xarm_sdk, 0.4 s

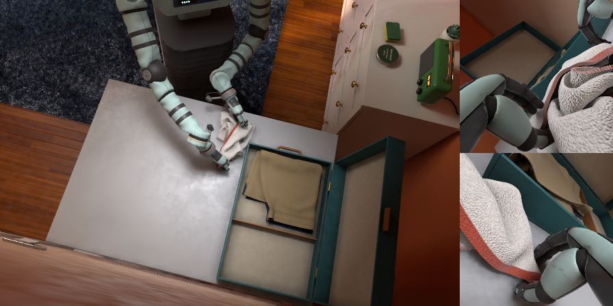R 628 -42 14, 0 0 -100, 77 64 0, 39, tips 13 16 104, 18 66 106, 4 69 105. L 483 86 40, 54 19 -82, -77 -28 -57, 32, tips 13 -18 104, 18 -62 106, 4 -63 105. Base. Camera 1045 -209 1495, -29 14 -95, 26 96 7
right.set_servo_cartesian([627.7, -41.5, 14.4, 180.0, 0.2, 129.6])
right.set_gripper_position(406)
right.move_thumb(13.2, 16.2, 104.3)
right.move_index(17.6, 66.0, 105.5)
right.move_middle(3.6, 68.7, 105.2)
left.set_servo_cartesian([483.1, 86.3, 39.6, -144.9, -0.2, -70.2])
left.set_gripper_position(336)
left.move_thumb(12.9, -18.1, 104.0)
left.move_index(17.7, -62.0, 105.6)
left.move_middle(3.6, -63.3, 105.0)
base.move(0.0, 0.0, 0.0)

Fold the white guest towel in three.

right.set_servo_cartesian([627.8, -41.5, 14.3, 180.0, 0.2, 129.6])
right.set_gripper_position(421)
right.move_thumb(12.9, 13.3, 104.5)
right.move_index(17.6, 65.9, 105.5)
right.move_middle(3.5, 65.6, 105.2)
left.set_gripper_position(211)
left.move_thumb(12.9, -18.7, 104.0)
left.move_index(17.7, -59.2, 105.1)
left.move_middle(3.6, -60.8, 105.0)
base.move(0.1, -0.3, 0.0)
